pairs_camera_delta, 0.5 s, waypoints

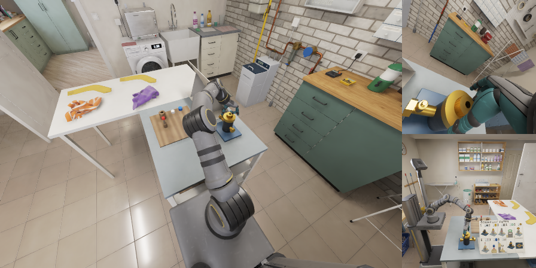R 174 -119 814, 0 64 77, 100 0 -1, 58, tips 12 -8 104, 13 87 104, 5 39 72. Base. Head -26 50. Camera 695, 0 -64 -77

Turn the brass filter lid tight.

position x=-2 y=-1 z=+0 rotation rx=-0.1 ry=+0.2 rz=-0.1 grip=+3 thumb thumb_x=+0 thumb_y=-2 thumb_z=-1 index index_x=+0 index_y=+2 index_z=-1 middle middle_x=+0 middle_y=-2 middle_z=-10 | base forward=+0 left=+0 turn_left=+0.0 | head pan=+0.1 tilt=+0.0
